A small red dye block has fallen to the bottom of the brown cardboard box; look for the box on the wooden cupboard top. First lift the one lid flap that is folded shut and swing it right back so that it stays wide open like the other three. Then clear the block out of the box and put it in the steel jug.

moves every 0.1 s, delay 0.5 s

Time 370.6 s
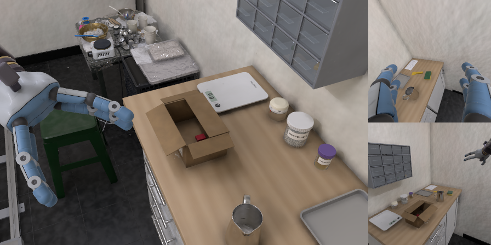C544 R466590329575540448436525427126t518426647i518574647m482574647r482426647e349505383

hold
R504501503499498501500t500504500i500496500m500496500r500504500
R509504507498496503500t500507500i500493500m500493500r500507500
R517507514495492506500t500510500i500490500m500490500r500510500
R524510520493488508500t500510500i500490500m500490500r500510500
R528512524492486509500t500509500i500489500m500489500r500511500
R529514526492485509500t500507500i500489500m500489500r500511500
R528514528491484509500t500505500i500489500m500489500r500511500
R528514528491484509500t500505500i500489500m500489500r500511500
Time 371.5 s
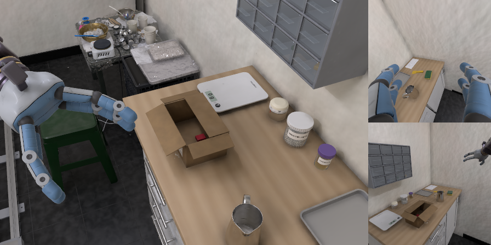C544 R469592332576542451439520423118t518433647i518567647m482567647r482433647e351505382

R526515529491484509500t500506500i500489500m500489500r500511500
R525516529491484509500t500507500i500496500m500496500r500504500
R524515530491484508500t500508500i500496500m500496500r500504500
R523516531491484508500t500509500i500497500m500497500r500503500
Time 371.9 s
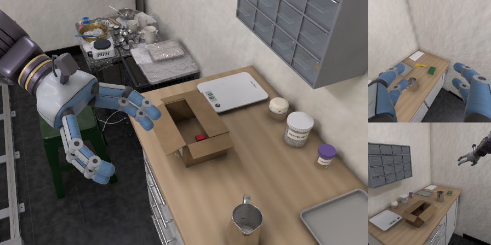C544 R482598344580547462457500410092t518444647i518552647m482552647r482448647e360507382

R522517532490483507500t500501500i500494500m500494500r500506500
R521517531490483507500t500509499i500479497m500479497r500521497
R519517531490483507500t500499500i500499500m500499500r500501500
R518517532491484507500t500503500
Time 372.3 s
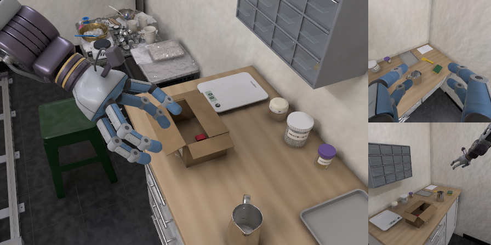C544 R491604354580552472476486404078t518451647i518545647m482545647r482455647e369510382

R517518533490484506500t500502500i500508501m500508501r500492501
R516519533490484506500t500501500i500505500m500505500r500495500
R515519533490483506500
R514518533491483506500
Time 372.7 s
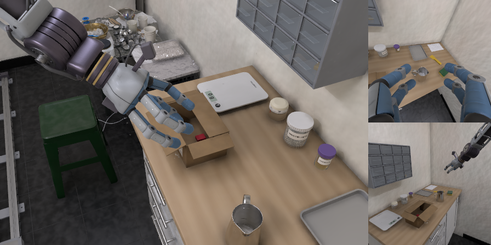C544 R500611367580558483500471404057t518458647i518532646m482532646r482468646e377514384

R513519533490483506500
R512520533490483505500
R511520534490483505500
R509520533490483505500
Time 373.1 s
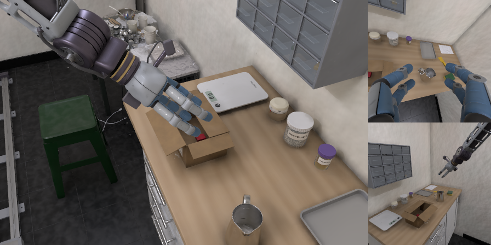C544 R506619380577563492524459412066t518459647i518541647m482541647r482459647e385518387

R508520534490483505500
R508520534490483504500
R506520534491483504500
R505521533491483504500
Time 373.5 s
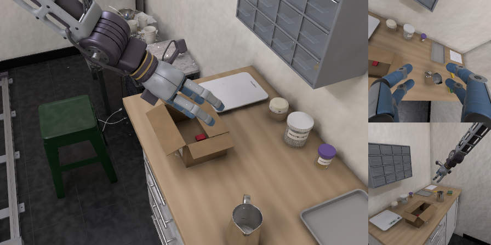C544 R511627393573568500546450427068t518458647i518542647m482542647r482458647e393523391

R504521533491482504500
R503522533490482504500
R502522533491482504500
R501522532491483503500
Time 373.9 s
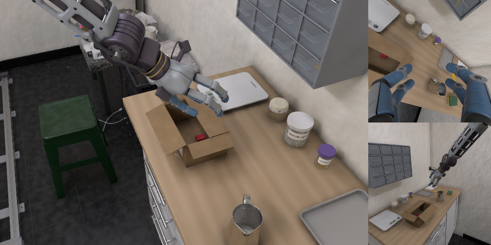C544 R514636407568573507565445447068t518458647i518542647m482542647r482458647e400528395

R500523532491483503500
R499523531491482503500
R498523531491482503500
R497523530491482503500
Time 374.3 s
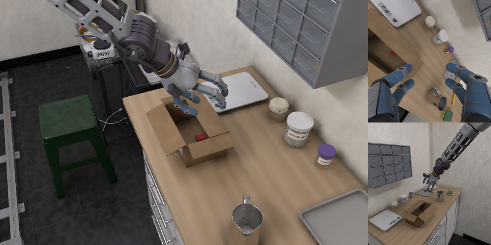C544 R515645420561578513578444473068t518458647i518542647m482542647r482458647e405534400

R496523530491482502500
R495523528492483502500
R495519524493485502500
R496515518494489502500
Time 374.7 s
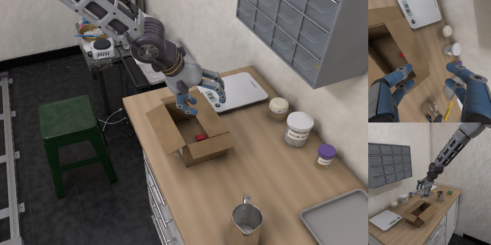C544 R514654433554583516584445500068t518458647i518542647m482542647r482458647e410541406

R498508510497493501500
R499504504
R500501500500499500500
hold
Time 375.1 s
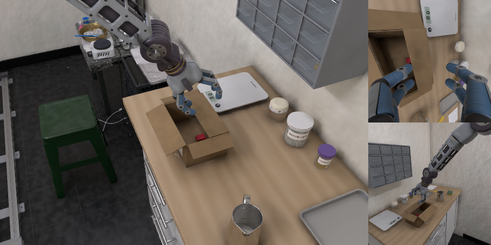C544 R512663444547586518582450526068t518458647i518542647m482542647r482458647e414547413

hold
R501507499
R502515499
R503524499
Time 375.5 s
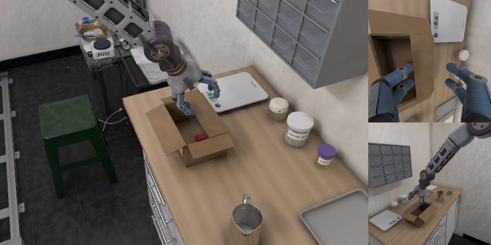C544 R512666447545587518581451533068t518458647i518542647m482542647r482458647e415549414

R503526499500501500500
R505525500
R507519502
R508506503
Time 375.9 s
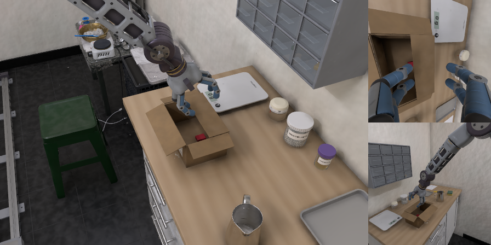C544 R512669446545587518581451533068t518458647i518542647m482542647r482458647e416551414

R508494503
R506482503
R506477503
R510472505
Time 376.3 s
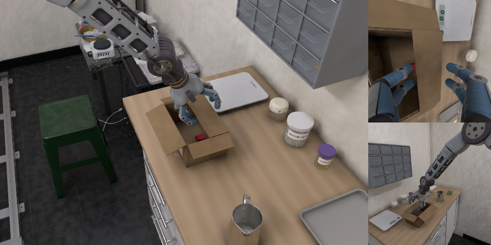C544 R514678447545587518581452532068t518458647i518542647m482542647r482458647e420558415

R516472507
R522475509
R526479510501501500500
R529487509503505501500
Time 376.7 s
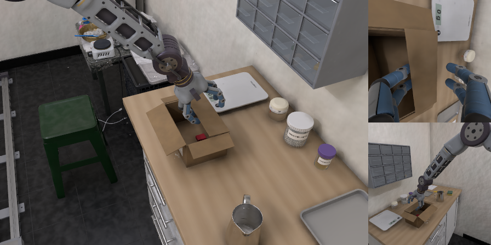C544 R517673448545587518581451533068t518458647i518542647m482542647r482458647e419557415

R529493506506511502500
R528499504508515503500
R527504503508517503500
R525510502509518503500
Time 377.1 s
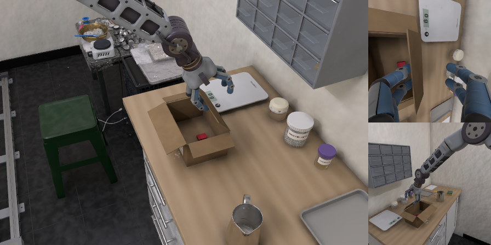C544 R526662451545587518582451531068t518458647i518542647m482542647r482458647e420558416

R523514501509518503500
R519517499509517503500
R515520498509517503500
R510522496509517503500
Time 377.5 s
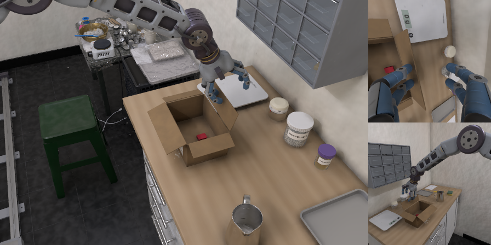C544 R536661453545588518587453512068t518458647i518542647m482542647r482458647e425568417

R507522495508516503500
R503517495507514503500
R500510495506512502500t500502500i500498500m500498500r500502500
R498496497505512503500t500505500i500495500m500495500r500505500
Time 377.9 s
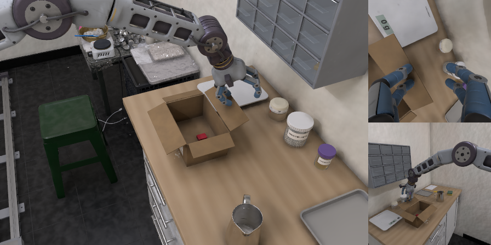C544 R544668453545587518589457484068t518458647i518542647m482542647r482458647e430582417

R495485497505513504500t500508500i500491500m500491500r500508500
R490479497506515504500t500510500i500489500m500489500r500511500
R484481495506516505500t500511500i500488500m500488500r500512500
R474489493506517506500t500504499i500494499m500494499r500506499
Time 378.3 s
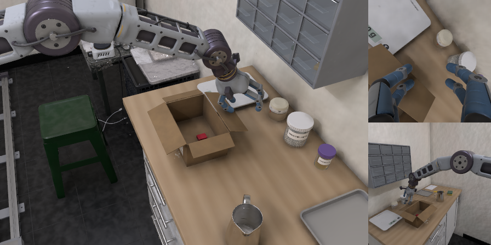C544 R546675451545587518585464462068t518458647i518542647m482542647r482458647e431588416

R465495490507518506500t500513496i500482495m500482495r500518495
R458500488507518506500t500502500i500498500m500498500r500501500
R456503488507518506500t500504499i500495499m500495499r500505499
R456505488506517506500t500497502i500506502m500506502r500495502
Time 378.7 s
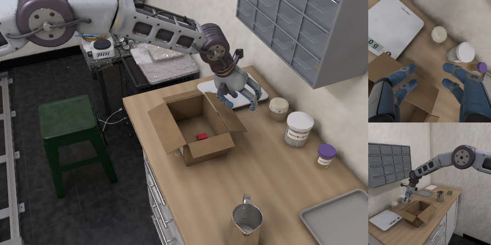C544 R542668449544589516578472443047t518468647i518531647m482531647r482468647e429579415

R456505488506517506500t500499501
R458505488506517506500
R462504490506516505500
R471503492505512504500
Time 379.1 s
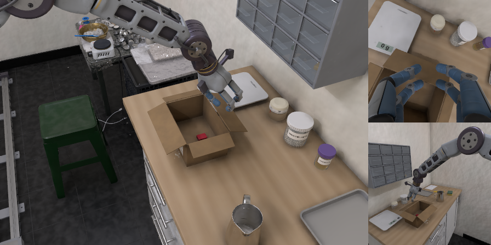C544 R526668445540590515563485423031t518475646i518523645m482523645r482477645e423562414

R480502495503508503500
R490501497
hold
hold
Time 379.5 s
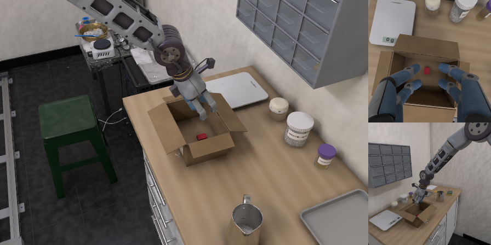C544 R509670440537592514544496410036t518474647i518526646m482526646r482474646e416551412

hold
R504506501500500501500
R508513503
R513523506499501502500
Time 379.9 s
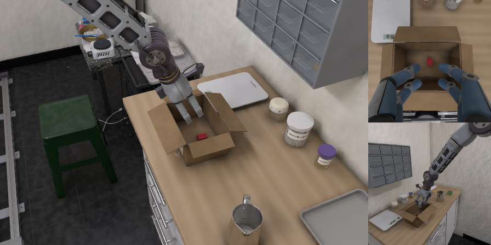C544 R504670439536592514537500407036t518474647i518526646m482526646r482474646e414548412

R516530508499501503500
R519538508499501502500
R518541507
R514537506
R511530505
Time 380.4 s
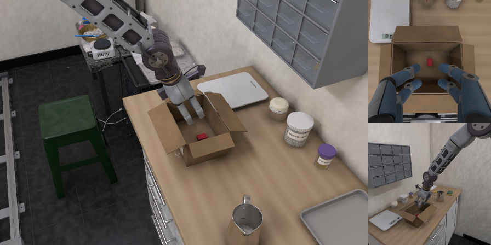C544 R506674440535593514537500407036t518474647i518526646m482526646r482474646e418553413

R508521503
R506516502
R504513501
R503510501
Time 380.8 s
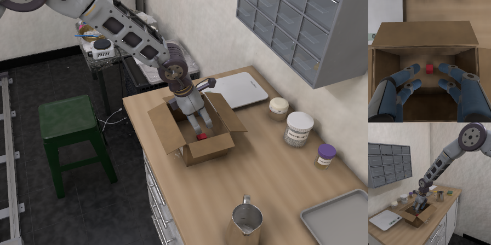C544 R513689443533594512536500407036t518474647i518526646m482526646r482474646e425568416

R501507501
hold
hold
hold
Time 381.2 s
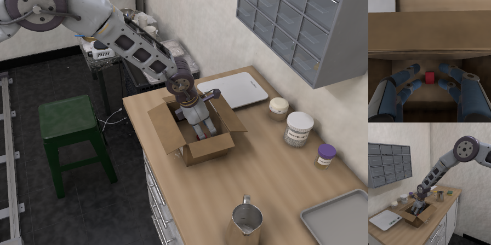C544 R516697444533594513536500407036t518474647i518526646m482526646r482474646e428576416

R500501500t500504500i500497500m500497500r500503500
R500502500t500507500i500494500m500494500r500506500
Rt500510500i500491500m500491500r500509500
Rt500505500i500490500m500490500r500510500
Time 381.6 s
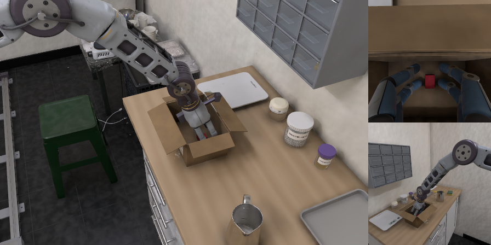C544 R517699444533594513536500407036t518474647i518526646m482526646r482474646e428577417

Rt500505500i500496500m500496500r500504500
Ri500496500m500496500r500504500
Rt500503499i500498499m500497499r500503499
Rt500507497i500490496m500489496r500511496
Rt500512494i500483492m500481492r500519492
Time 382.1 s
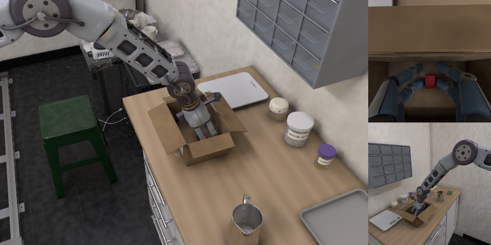C544 R517699444533593513536500407019t518483647i518518646m482519646r482481646e428577417

Rt500514493i500480490m500477489r500524489
Rt500510495i500486493r500523490
R499497499t500501500i500498500m500486495r500514495
R496490498t500493503i500509504m500497500r500503500
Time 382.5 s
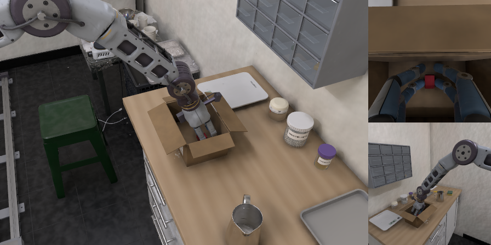C544 R517699444533594513536500407011t518487646i518514645m482517646r482482646e428577417

R493479497i500509504m500498500
R489468496m500497499
R486459494t500504498i500495498m500488495r500512495
R484452491t500512495i500484493m500479491r500521491
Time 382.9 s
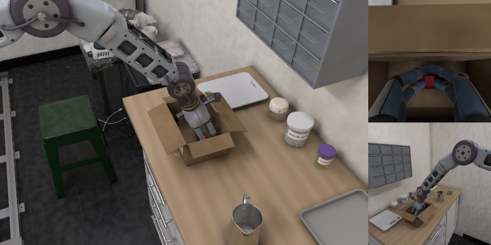C544 R516699444533594513536500407000t518493643i518505641m482516645r482483645e428577417

R485450485t500513494i500481491m500477489r500524489
R488451477500501500500i500487493r500523490
R493458466500504500500t500501500i500498499m500486495r500514495
R500469456500509499500t500493502i500508503m500497499r500504499
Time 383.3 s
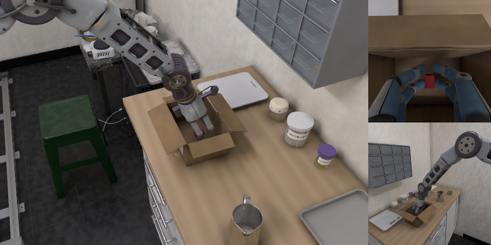C544 R512688442533593513536500407009t518487645i518512645m482517646r482483646e424566415

R506481450500513498500t500492502i500510503r500503499
R511491447500513497500t500494502i500508503m500497499
R514497445500513497500t500503499i500496498m500488496r500512496
R516499444500512497500t500512495i500484493m500479491r500521491
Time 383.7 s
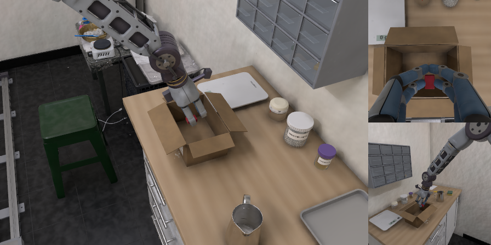C544 R507669434534593512534500406000t518493643i518505642m482516645r482483646e416549409

R516499445500512497500t500514494i500481491m500477489r500524489
R515500445500512497500i500487494m500477490r500523490
R515501446500512497500t500504498i500494497m500481492r500519492
R515501445500512497500t500497501i500504502m500491497r500509497
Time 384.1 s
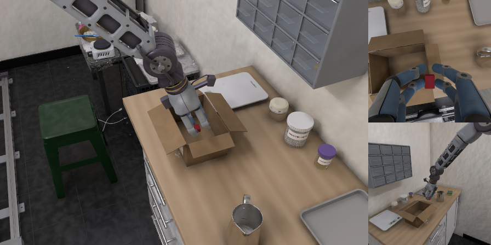C544 R511664412539592506517499402010t518487645i518513645m482517646r482483646e415545399

R515501447500511497500t500492503i500510504m500497500r500503500
R514503449500511497500r500503499
R513505455500508497500t500498501i500503501m500493498r500507498
R512508461t500508497i500490495m500483493r500517493
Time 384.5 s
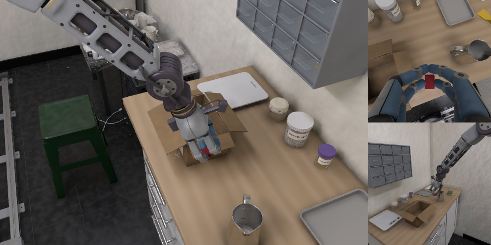C544 R517663390543590500501500400000t518493642i518505641m482516645r482484646e417547389

R509509469t500514494i500481491m500476489r500524489
R507508477i500484492r500523489
R503505487t500507496i500490495
R501502494t500500499i500499500m500486495r500514495
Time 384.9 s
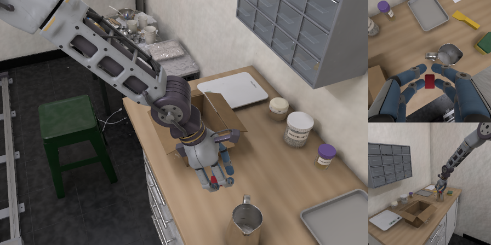C544 R523664369546588494486500401011t518486645i518513645m482517647r482483646e419551380

Rt500493503i500509504m500496499r500503499
Rt500492503i500510504m500497499r500502499
Rt500494502r500503499
Rt500504498i500496498m500488495r500512495
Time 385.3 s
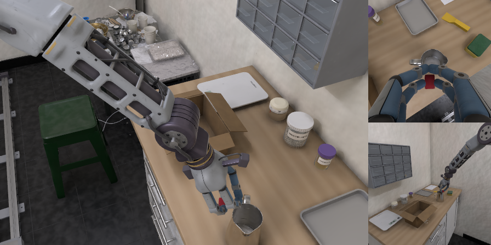C544 R526667359547588494486500401000t518493643i518504641m482516646r482484646e422555375

Rt500512495i500484493m500479491r500521491
Rt500514494i500481491m500477489r500524489
Rt500509496i500487494r500523490
Rt500503499i500495498m500482493r500518493
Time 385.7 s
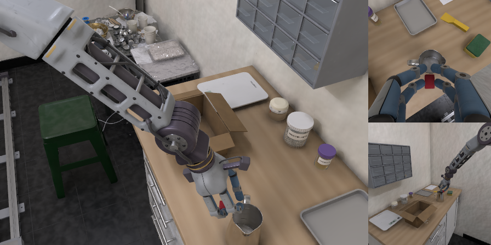C544 R526667359547588493486500401011t518486645i518513645m482517646r482482646e422555375

R501500500t500496502i500505502m500492498r500508498
R506501499t500492503i500510504m500498500r500503500
R513501497500501500500m500497499
R522502495t500501499i500499499m500489496r500511496
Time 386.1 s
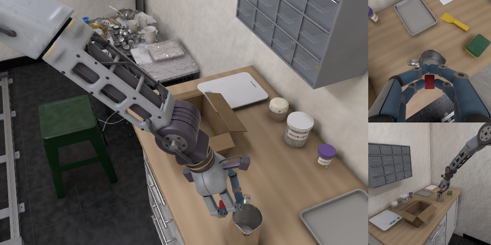C544 R526667359547588493486500401000t518493642i518504641m482516646r482484645e422555375

R528503494t500510495i500486493m500480491r500520491
R526507495t500514494i500481491m500477489r500524489
R519510496t500510496i500486494
R510512498t500505498i500494497m500480491r500520491
R505512499t500499500i500499500m500486495r500514495
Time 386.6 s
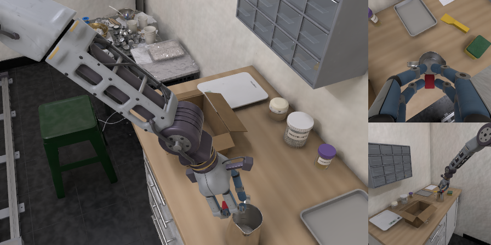C544 R529668358547588493485500401011t518486645i518513645m482517646r482482646e424559374

R502509500t500496501i500504501m500490496r500510496
R501505500t500490502i500511503m500499499r500502499
Rt500486504i500517505m500505501r500496501
Rt500488503i500515504m500506501r500495501
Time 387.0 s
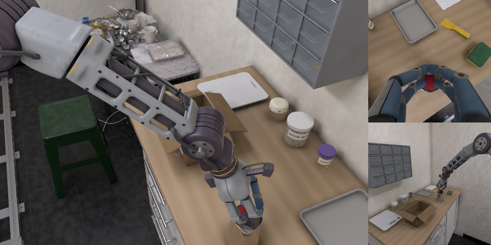C544 R538671356546588493485500401000t518493642i518504641m482516646r482484646e428569373

Rm500505501r500495501
hold
Rm500501500r500499500
Rt500501500i500500501
